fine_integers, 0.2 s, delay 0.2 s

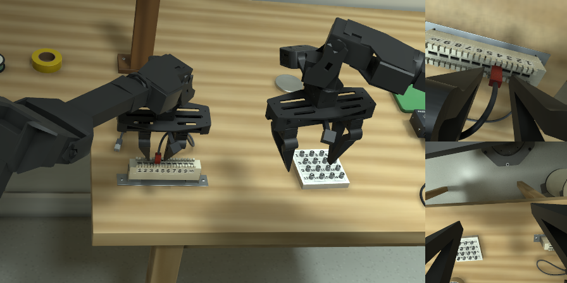R 282 -79 220, -5 -5 -100, -10 99 -5, 66. L 467 97 63, 17 -2 -99, 9 100 0, 25. Camera -389 336 898, 70 -27 -66, -22 -96 16
28214,-7853,21990,1491,-30856,745,6600,46723,9696,6281,1316,29711,-140,2507

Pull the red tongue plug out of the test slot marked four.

28217,-7850,21996,1492,-30858,744,6600,46568,9675,5998,1325,29787,-164,2509
